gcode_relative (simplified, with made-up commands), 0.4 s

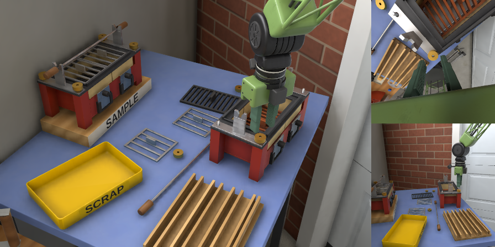R 771 -47 161, 0 0 -100, 16 -99 0, 34. Base. Camera 65 416 797, 74 -29 -60, -35 -94 1

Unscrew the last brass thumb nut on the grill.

G91 G1 X0.2 Y0.2 Z-30.9 A-0.2 B0.4 C-0.2 S33.7
